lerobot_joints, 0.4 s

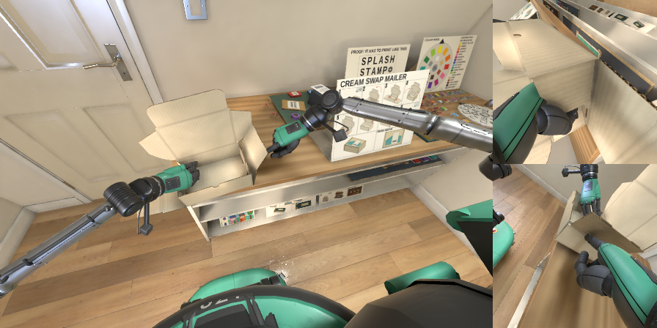R joints 78 69 -85 99 118 -60 -67, 453 -236 885, 0 3 -100, 10 99 3, 0, tips 27 84 87, 26 142 99, 5 40 64, -9 38 58, -21 38 55. L joints 29 52 -52 115 33 -29 -51, 501 102 824, 80 4 -60, 1 100 8, 3, tips 19 -63 112, 14 -94 125, 3 -67 121, -13 -59 116, -28 -95 107. Torso joints 260. Base. Head -14 45. Camera 123 -20 1308, 61 -17 -78, -24 -97 3
{"right_j1.pos": 77.8, "right_j2.pos": 69.4, "right_j3.pos": -84.6, "right_j4.pos": 99.2, "right_j5.pos": 117.8, "right_j6.pos": -59.8, "right_j7.pos": -67.1, "right_grip.pos": 0, "right_thumb_x.pos": 27.0, "right_thumb_y.pos": 83.8, "right_thumb_z.pos": 87.2, "right_index_x.pos": 26.4, "right_index_y.pos": 142.2, "right_index_z.pos": 98.9, "right_middle_x.pos": 5.5, "right_middle_y.pos": 40.4, "right_middle_z.pos": 63.8, "right_ring_x.pos": -9.4, "right_ring_y.pos": 37.6, "right_ring_z.pos": 58.4, "right_little_x.pos": -20.8, "right_little_y.pos": 37.8, "right_little_z.pos": 54.7, "left_j1.pos": 28.8, "left_j2.pos": 51.8, "left_j3.pos": -52.2, "left_j4.pos": 114.9, "left_j5.pos": 33.5, "left_j6.pos": -29.4, "left_j7.pos": -51.2, "left_grip.pos": 3, "left_thumb_x.pos": 19.3, "left_thumb_y.pos": -62.5, "left_thumb_z.pos": 112.5, "left_index_x.pos": 14.0, "left_index_y.pos": -93.8, "left_index_z.pos": 125.5, "left_middle_x.pos": 3.1, "left_middle_y.pos": -66.9, "left_middle_z.pos": 121.5, "left_ring_x.pos": -13.3, "left_ring_y.pos": -58.7, "left_ring_z.pos": 115.8, "left_little_x.pos": -28.5, "left_little_y.pos": -95.2, "left_little_z.pos": 107.0, "t1.pos": 260.1, "forward.pos": 0.0, "left.pos": 0.0, "turn_left.pos": 0.0, "pan.pos": -14.1, "tilt.pos": 44.9}

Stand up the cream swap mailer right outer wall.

{"right_j1.pos": 73.7, "right_j2.pos": 75.2, "right_j3.pos": -85.7, "right_j4.pos": 103.9, "right_j5.pos": 116.6, "right_j6.pos": -52.4, "right_j7.pos": -65.1, "right_grip.pos": 0, "right_thumb_x.pos": 27.7, "right_thumb_y.pos": 83.9, "right_thumb_z.pos": 87.2, "right_index_x.pos": 31.9, "right_index_y.pos": 146.4, "right_index_z.pos": 92.7, "right_middle_x.pos": 5.5, "right_middle_y.pos": 40.6, "right_middle_z.pos": 64.0, "right_ring_x.pos": -9.4, "right_ring_y.pos": 37.6, "right_ring_z.pos": 59.2, "right_little_x.pos": -20.1, "right_little_y.pos": 37.1, "right_little_z.pos": 55.4, "left_j1.pos": 27.8, "left_j2.pos": 50.8, "left_j3.pos": -52.2, "left_j4.pos": 114.2, "left_j5.pos": 30.4, "left_j6.pos": -30.6, "left_j7.pos": -50.7, "left_grip.pos": 0, "left_thumb_x.pos": 19.7, "left_thumb_y.pos": -74.7, "left_thumb_z.pos": 103.7, "left_index_x.pos": 18.0, "left_index_y.pos": -94.4, "left_index_z.pos": 125.8, "left_middle_x.pos": 4.1, "left_middle_y.pos": -59.8, "left_middle_z.pos": 118.5, "left_ring_x.pos": -12.6, "left_ring_y.pos": -54.2, "left_ring_z.pos": 113.3, "left_little_x.pos": -27.6, "left_little_y.pos": -94.9, "left_little_z.pos": 107.3, "t1.pos": 259.6, "forward.pos": -0.1, "left.pos": 0.0, "turn_left.pos": 0.0, "pan.pos": -14.2, "tilt.pos": 44.9}
